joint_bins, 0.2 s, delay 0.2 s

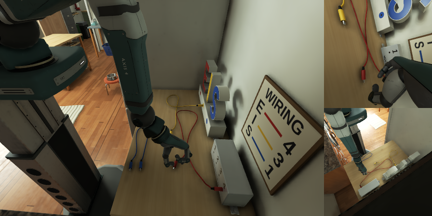R joints 17 63 114 -37 -44, 533 -155 38, 5 -45 -89, 95 29 -10, 12, tips 18 28 106, 18 66 108, 7 43 74. Torso joints 869. Base. Camera 503 -454 541, -5 78 -62, 100 5 -3

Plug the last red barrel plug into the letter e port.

128 129 128 125 129 31 128 128 128 128 128 128 128 128 128 128 128 128 128
